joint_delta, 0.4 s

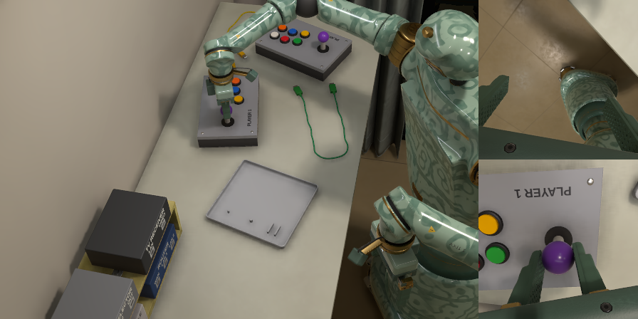R joints 116 54 -112 79 -110 97 0, 576 -395 102, 1 0 -100, 12 99 0, 34. L joints 159 67 -125 117 158 -122 87, 409 338 269, 0 0 -100, 0 -100 0, 110. Torso joints 235. Base. Camera 786 951 1426, -11 -65 -75, -96 26 -8

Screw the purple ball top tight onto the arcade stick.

R501500500500500502504513
